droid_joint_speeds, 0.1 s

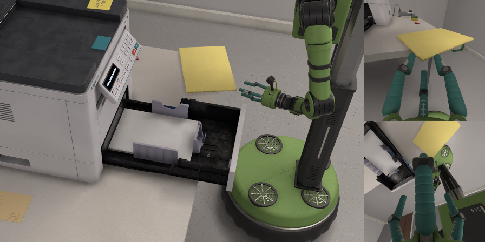R joints 120 5 -88 81 -61 98 -101, 409 56 1238, 0 0 -100, 0 -100 0, 102. L joints -17 22 -67 76 -118 -62 -16, 259 45 759, 95 -30 -9, -22 -84 50, 44. Torso joints 804. Camera 242 1684 2195, 11 -69 -71, -98 -20 4

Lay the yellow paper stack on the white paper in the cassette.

[0.01, -0.02, 0.00, 0.00, 0.00, 0.00, 0.01, 0.00, 0.05, -0.09, -0.03, -0.24, -0.08, -0.12, 0.12, 0.57, 0.000]
